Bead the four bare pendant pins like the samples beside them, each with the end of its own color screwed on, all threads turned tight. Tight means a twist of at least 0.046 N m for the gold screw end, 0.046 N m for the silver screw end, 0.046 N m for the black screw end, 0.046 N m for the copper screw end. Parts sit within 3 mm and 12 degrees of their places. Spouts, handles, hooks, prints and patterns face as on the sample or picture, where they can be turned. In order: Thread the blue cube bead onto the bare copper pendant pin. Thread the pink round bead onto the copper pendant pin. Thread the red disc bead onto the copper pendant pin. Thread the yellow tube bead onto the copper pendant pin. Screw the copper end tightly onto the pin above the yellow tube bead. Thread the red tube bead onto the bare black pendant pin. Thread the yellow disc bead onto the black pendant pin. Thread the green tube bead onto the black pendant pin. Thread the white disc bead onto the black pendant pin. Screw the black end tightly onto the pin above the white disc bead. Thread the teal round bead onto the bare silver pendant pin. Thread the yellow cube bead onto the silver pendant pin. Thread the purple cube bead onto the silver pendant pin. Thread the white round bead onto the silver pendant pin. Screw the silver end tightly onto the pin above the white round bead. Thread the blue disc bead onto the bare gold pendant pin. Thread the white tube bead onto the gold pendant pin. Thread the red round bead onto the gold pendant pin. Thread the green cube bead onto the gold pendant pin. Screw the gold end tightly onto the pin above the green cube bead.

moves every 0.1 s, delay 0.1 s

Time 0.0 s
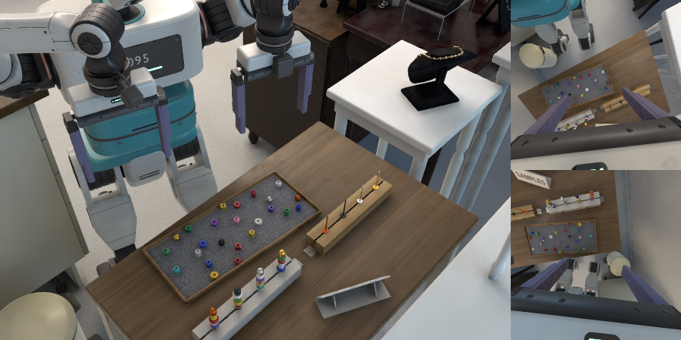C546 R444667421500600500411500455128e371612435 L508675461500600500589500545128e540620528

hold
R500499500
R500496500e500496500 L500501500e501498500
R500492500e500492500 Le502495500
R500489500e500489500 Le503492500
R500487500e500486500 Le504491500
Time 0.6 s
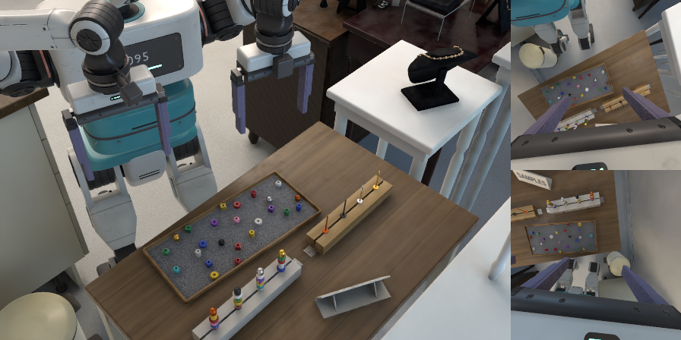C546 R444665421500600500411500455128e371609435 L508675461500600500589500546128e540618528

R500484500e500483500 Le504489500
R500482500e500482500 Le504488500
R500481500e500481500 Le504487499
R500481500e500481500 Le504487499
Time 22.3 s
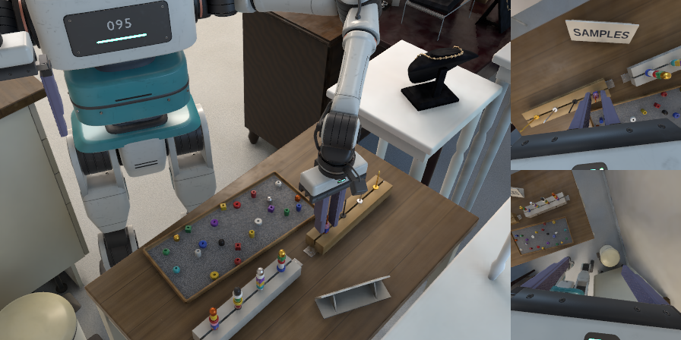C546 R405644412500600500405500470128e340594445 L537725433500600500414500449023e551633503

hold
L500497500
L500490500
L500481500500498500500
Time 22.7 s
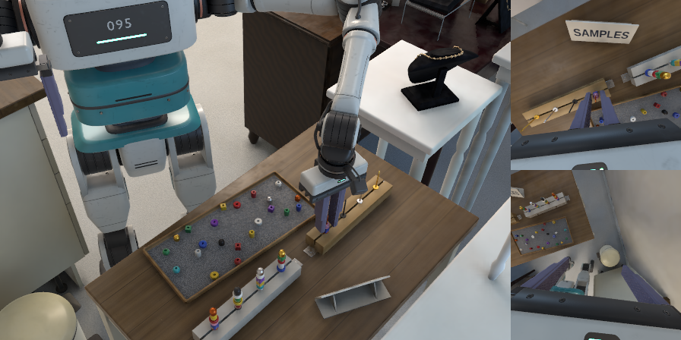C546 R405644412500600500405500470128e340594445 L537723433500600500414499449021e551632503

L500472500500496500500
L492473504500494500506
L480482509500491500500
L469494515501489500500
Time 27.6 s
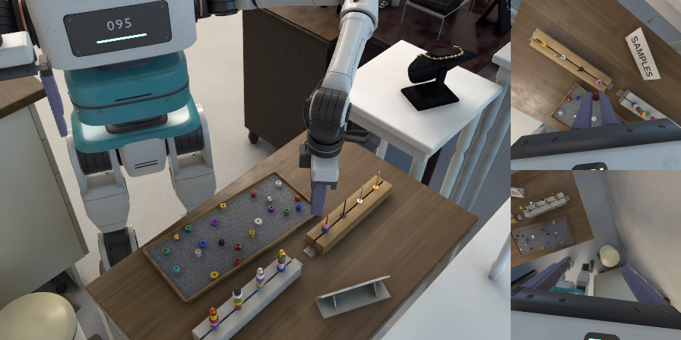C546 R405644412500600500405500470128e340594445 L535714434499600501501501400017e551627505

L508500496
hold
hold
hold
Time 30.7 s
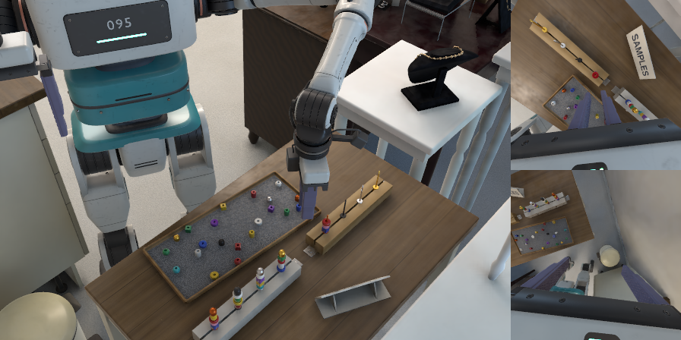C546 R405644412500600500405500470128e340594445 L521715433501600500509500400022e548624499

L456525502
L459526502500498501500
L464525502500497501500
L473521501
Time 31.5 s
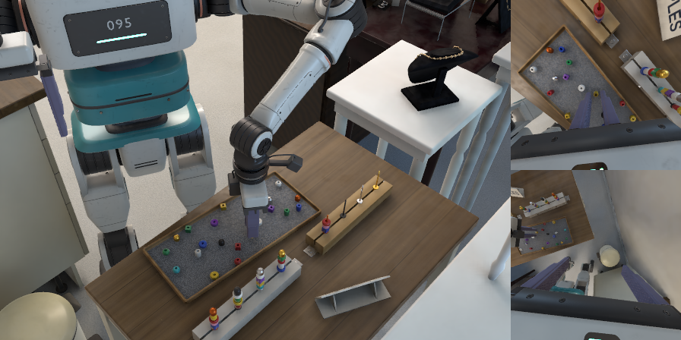C546 R405644412500600500405500470128e340594445 L497731434500600500514500401022e540629486

hold
hold
L500502500
L501504499
L501508499
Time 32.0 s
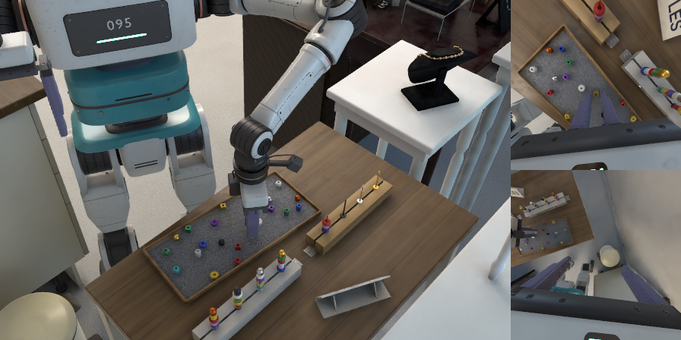C546 R405644412500600500405500470128e340594445 L497731434500600500514500401022e540630486

L500510500e497502496
L500509500
L500505500
L500503500
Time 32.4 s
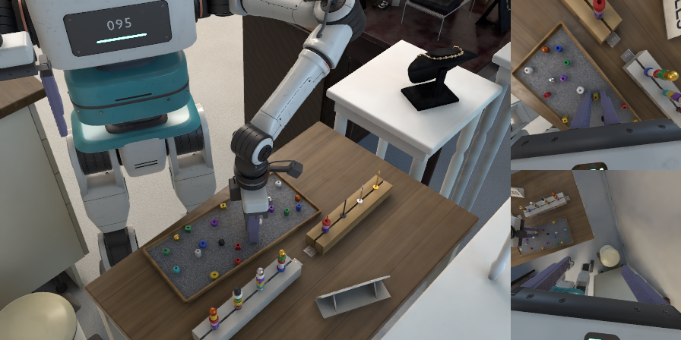C546 R405644412500600500405500470128e340594445 L498735434500600500514500401022e539631485

hold
hold
L500500500500500499486
hold
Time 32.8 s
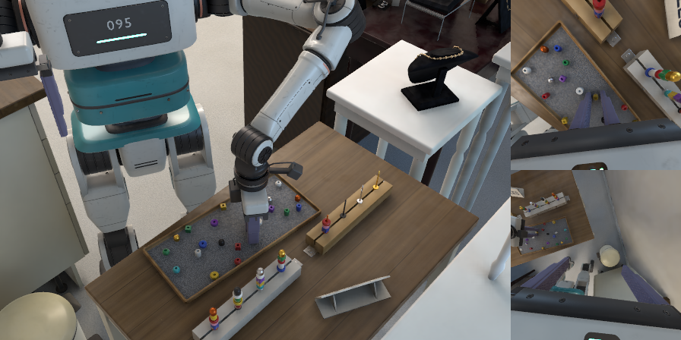C546 R405644412500600500405500470128e340594445 L498735434500600500514500401022e539631485

hold
hold
hold
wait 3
L500493500
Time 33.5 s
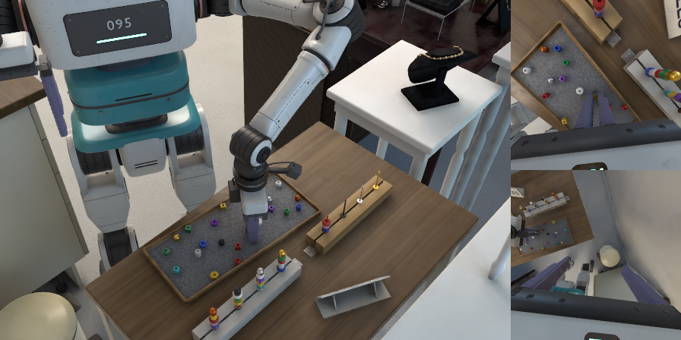C546 R405644412500600500405500470128e340594445 L498735434501600500514500401012e539631484

L502486500
L511476500500498500500
L522470500500496501500
L534469499500494501500
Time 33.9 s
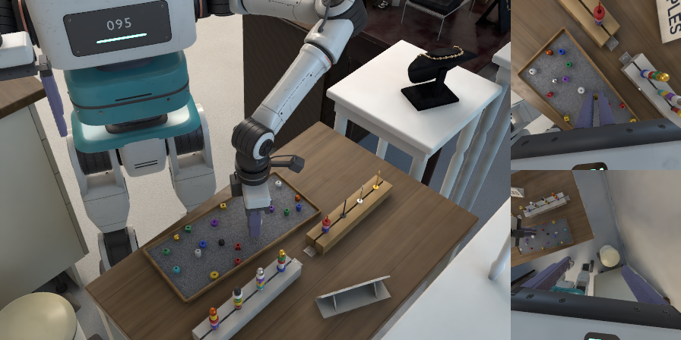C546 R405644412500600500405500470128e340594445 L501727434501600500516500401012e542627490

L543473498500493500500
L547478498500493499500
L549482498500492499500
L547486498501492500500e507498515
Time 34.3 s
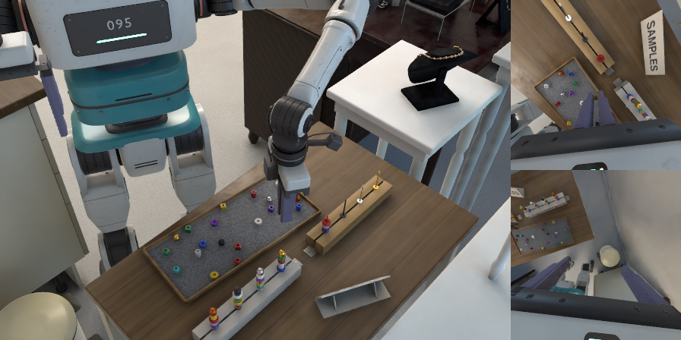C546 R405644412500600500405500470128e340594445 L520716434500600499527500404012e549625501

L542491498501493500500
L530498499500494499500
L517503499500495499500
L508503499
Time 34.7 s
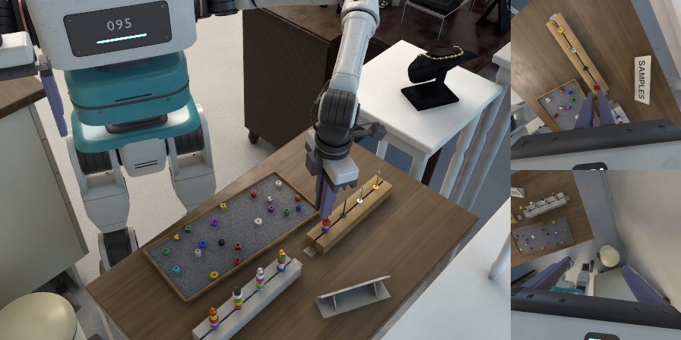C546 R405644412500600500405500470128e340594445 L536713433500600500537500407012e550626504

L502501500
hold
hold
L499502499
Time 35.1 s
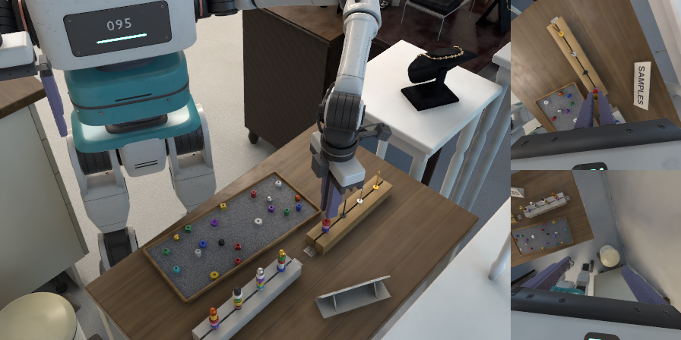C546 R405644412500600500405500470128e340594445 L537714433500600500538500407012e550626504

L499503499
L500505500
L500507500
L500510500
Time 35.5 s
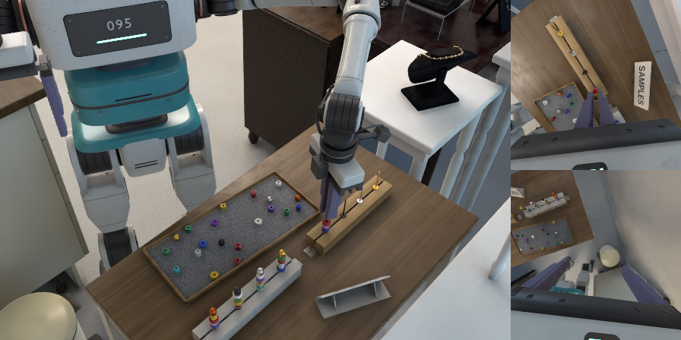C546 R405644412500600500405500470128e340594445 L537715433500600501538500407012e550627503

L500512500
L500510500
L500506500499500500500
L500503500
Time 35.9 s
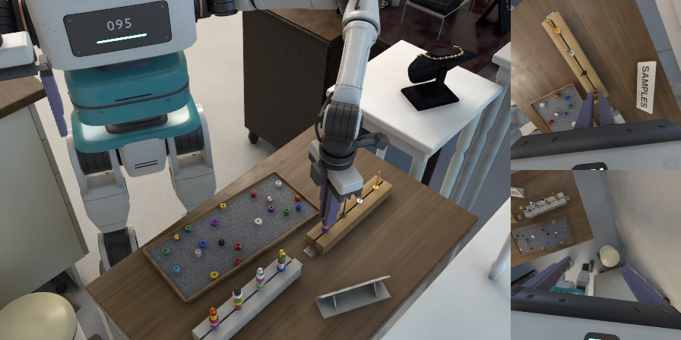C546 R405644412500600500405500470128e340594445 L537720433500600500538500407012e550628503

hold
L500500500
hold
L500500500500500500510
L500500500500500500506
hold
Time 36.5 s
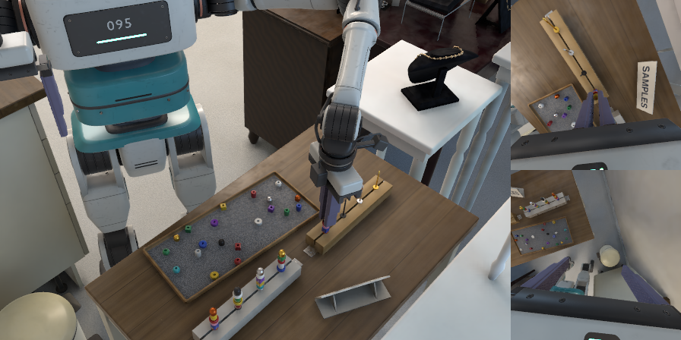C546 R405644412500600500405500470128e340594445 L537720433500600500538500407012e550629503

hold
L500499500
L500495500
L500489500
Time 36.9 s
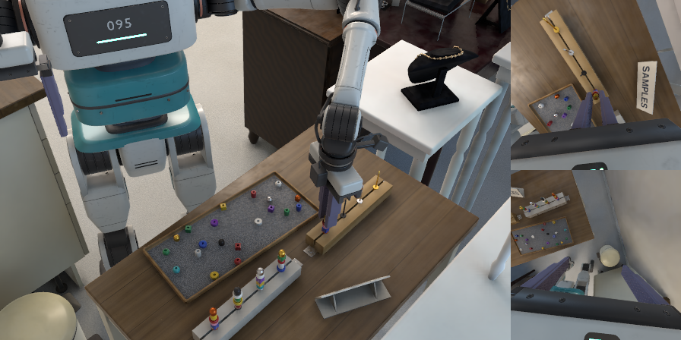C546 R405644412500600500405500470128e340594445 L537720433500600500538500407018e550628503

L500482500
L499478502
L495486509
L491498517501499500500
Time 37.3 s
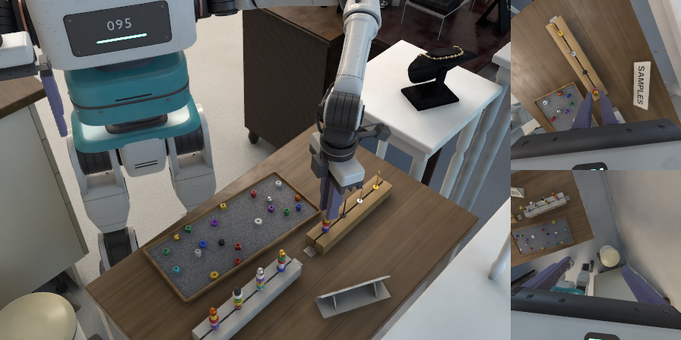C546 R405644412500600500405500470128e340594445 L537712434500600499538499407018e551626506

L487510526
L483518532500499500500e511515522
L481524535500498500500
L482527535
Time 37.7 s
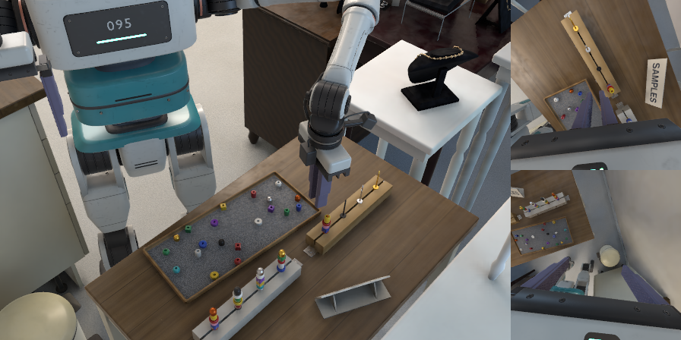C546 R405644412500600500405500470128e340594445 L530717446501600500539500408018e555630515

L483526531500499500500
L486524526500498501500e505516514
L491517517e503515508
L495511510
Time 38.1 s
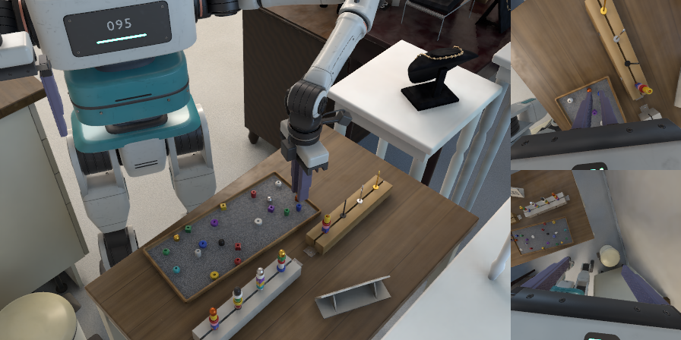C546 R405644412500600500405500470128e340594445 L523729459500600500542500409018e557636521

hold
L499502502
L500500500
hold
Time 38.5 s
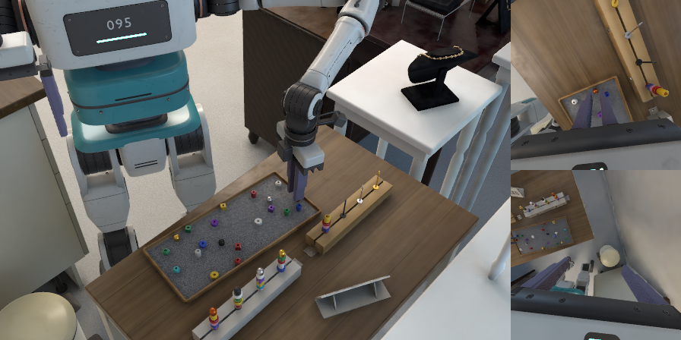C546 R405644412500600500405500470128e340593445 L522730460500600500542500409018e558637522

hold
L500500499500504499500
L499501499500509499500
L499503499500511500500
L499504499500511500500
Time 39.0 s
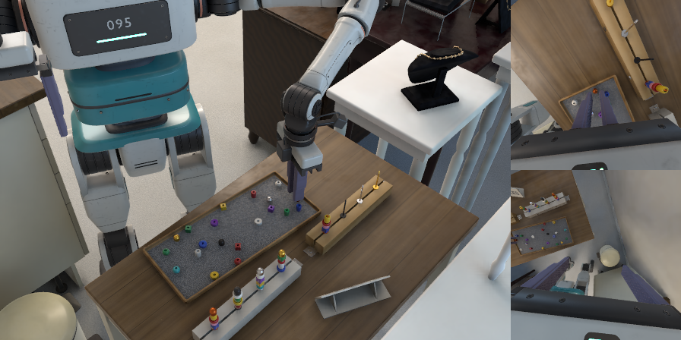C546 R405644412500600500405500470128e340593445 L522731460501600500534500406018e557637521

L500507500500507500500
L500510500
L500509500
L500507500
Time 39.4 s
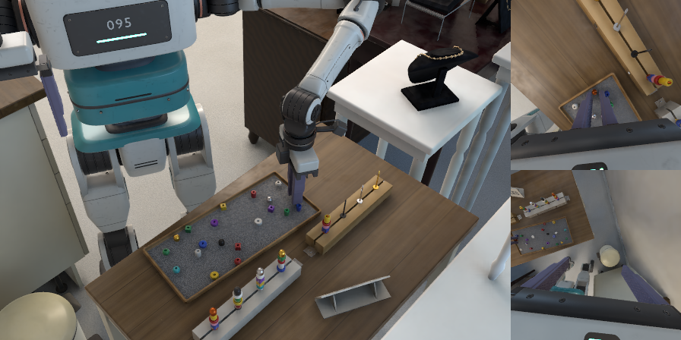C546 R405644412500600500405500470128e340593445 L522734460500600500526500403018e557638520

hold
hold
L500500500500500500491
hold
hold
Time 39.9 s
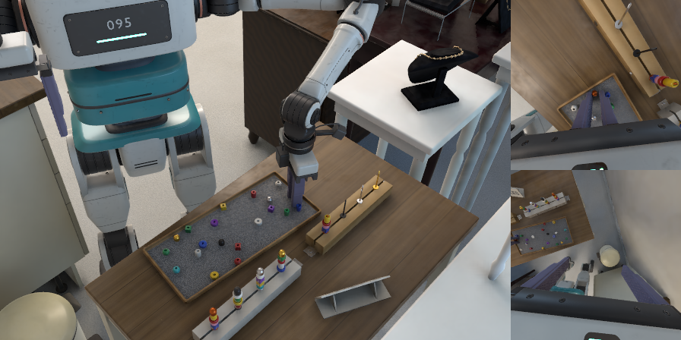C546 R405644412500600500405500470128e340593445 L522736460500600500526500403018e557639519

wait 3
L500500500500500500496
hold
hold
L500493500
L500486499500499500500
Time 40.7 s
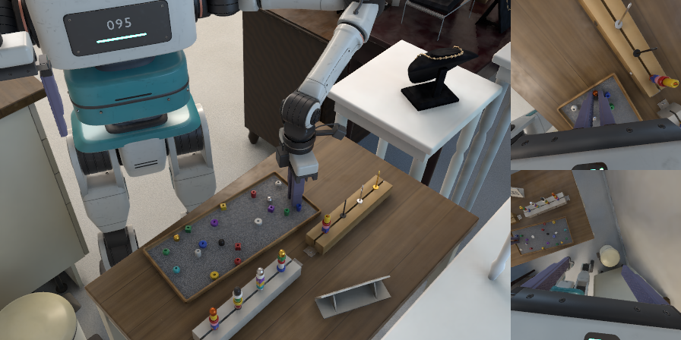C546 R405644412500600500405500470128e340593445 L522735460500600500526500403012e557638520

L501478497500495500500
L503472494500491500500
L509468482500487500500
L515469470501483500500e495486484
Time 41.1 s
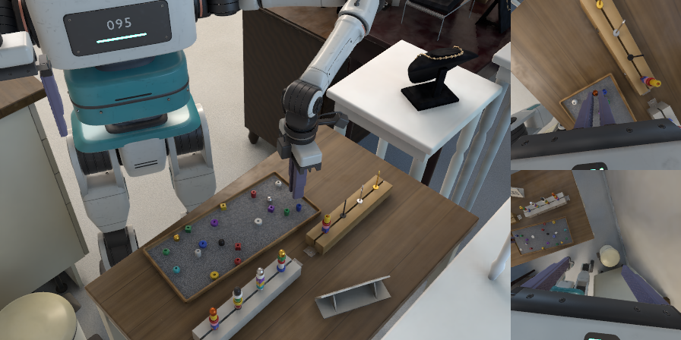C546 R405644412500600500405500470128e340593445 L523724457500600499535499406012e557635521

L519472462501481500500e492485476
L520476459500481500500e491488475
L519483460499482500500e490492473
L518492465499482499500
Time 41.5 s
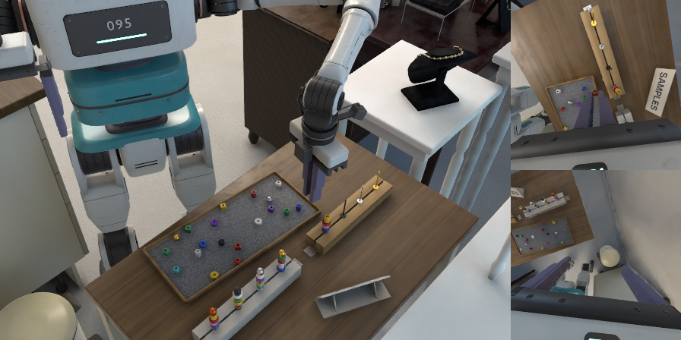C546 R405644412500600500405500470128e340594445 L532713441500600500561501420012e553630509

L512503477500485499500
L506509488500489500500
L503507496499494500500
hold
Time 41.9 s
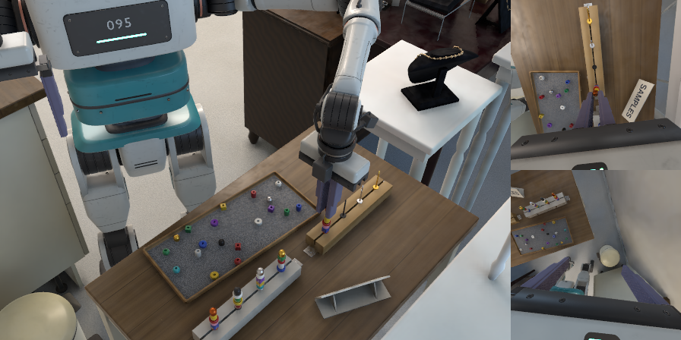C546 R405644412500600500405500470128e340593445 L536714432500600501576501434012e551630503

hold
L500500500
hold
L500502500
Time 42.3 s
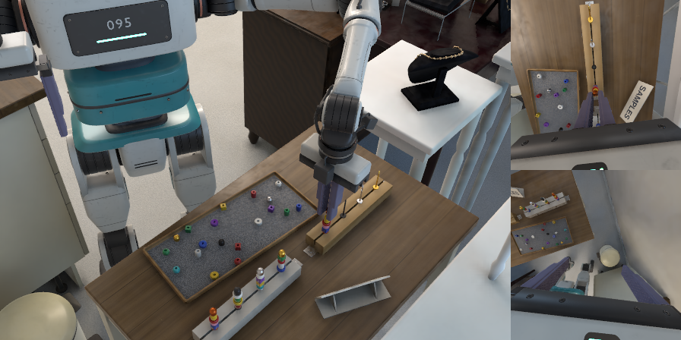C546 R405644412500600500405500470128e340593445 L536714432500600500576500435012e551630504

L499504500
L500505500
L500504500
L500503500
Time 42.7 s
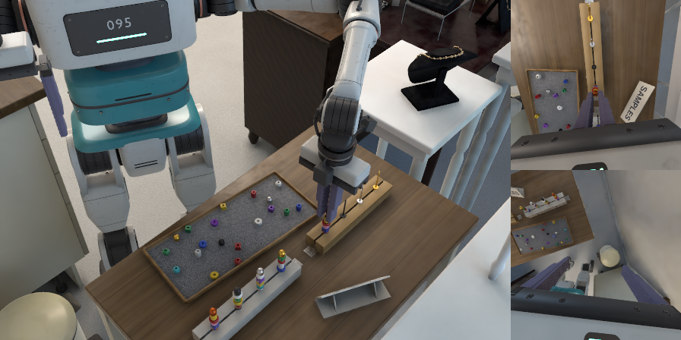C546 R405644412500600500405500470128e340593445 L536716432500600500576500435013e551631503

L501504501500503500500
L500504501500517500500
L500504502500532500500
L500504502500539500500
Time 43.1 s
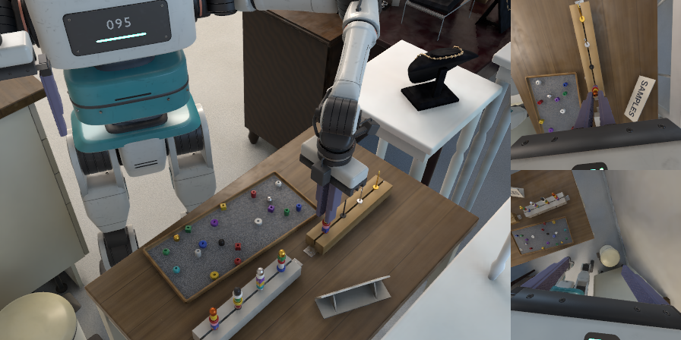C546 R405644412500600500405500470128e340593445 L536716432500600500557500418012e551632504

L500504502500540500500
L500504502500540500500
L501504502500541500500e501500503
L501504502500541500500
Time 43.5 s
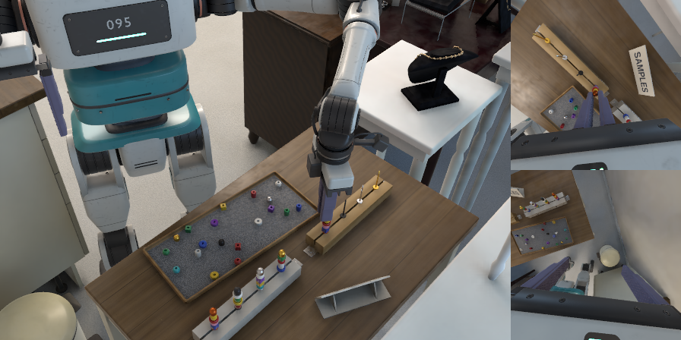C546 R405644412500600500405500470128e340594445 L535716433500600500499500400012e552632504

L501504502500541500500
L502504502500541500500
L502504501500540500500
L502504501500540500500
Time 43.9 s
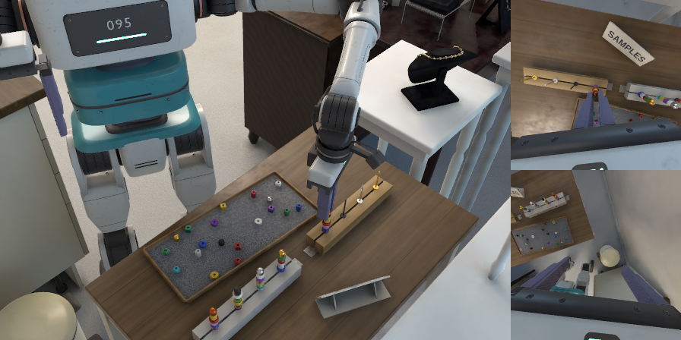C546 R405644412500600500405500470128e340594445 L536716434500600500441500419012e552634506

L502504500500541500500
L502504500500541500500e500500500
L502504500499540500500e501500502
L502504499500540500500e501502502
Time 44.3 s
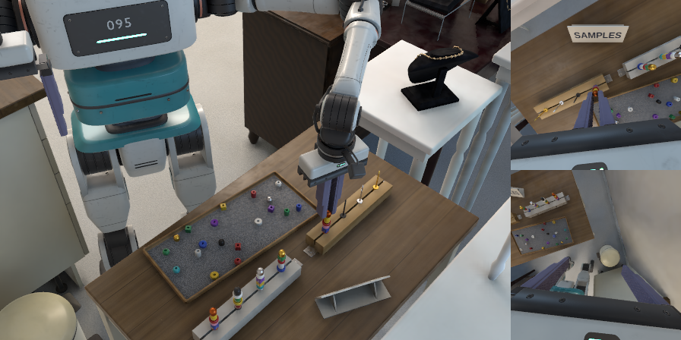C546 R405644412500600500405500470128e340594445 L537716435500600500405500467012e553634506

L502503499500541501500e500502499
L502503498500541501500
L502503498500541500500
L502503498499541500500
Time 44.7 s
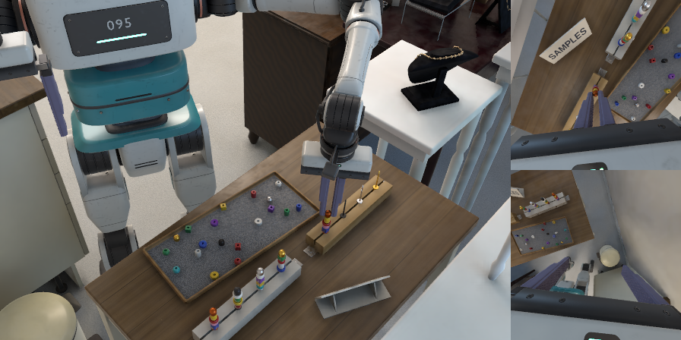C546 R405644412500600500405500470128e340594445 L538716435500600500404500529012e553635507

L501503498500540500500
L501503497500540500500
L500503497500541501500
L500503497500541501500e499499498
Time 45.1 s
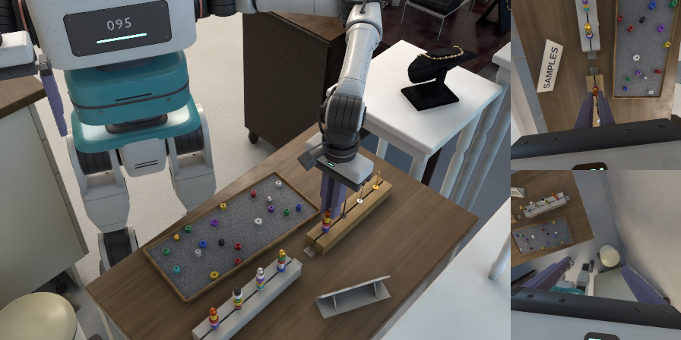C546 R405644412500600500405500470128e340594445 L539716434500600500438500579012e553636506

L500503497500541500500
L499503497500541500500
L499503497500540500500
L499503497500540501500
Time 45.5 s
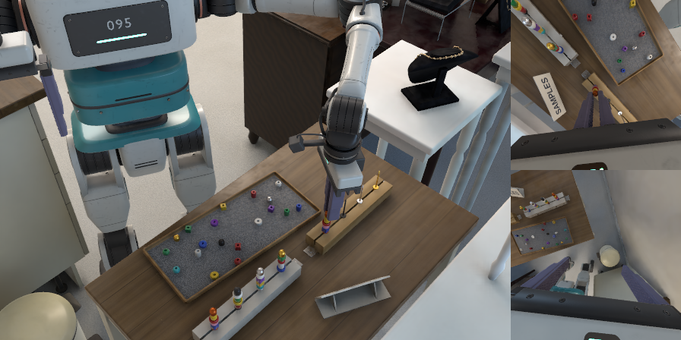C546 R405644412500600500405500470128e340594445 L539716433500600500495500600012e553636505

L498503498500541501500
L498503498500541500500
L498503498500541500500
L497503498500541500500e499499498
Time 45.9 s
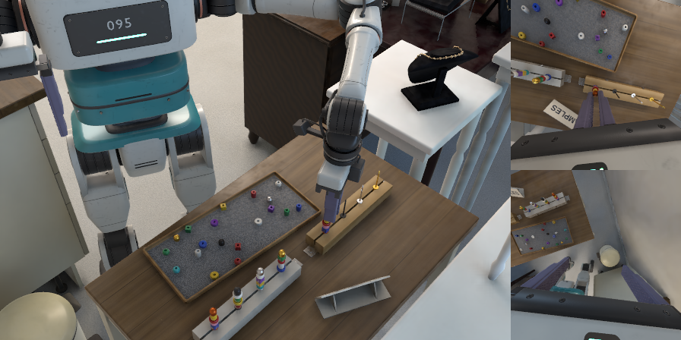C546 R405644412500600500405500470128e340594445 L539716432500600500554500584012e553637505

L497503499500540500500
L497503499500540500500
L497503500500541500500
L497503500501541500500
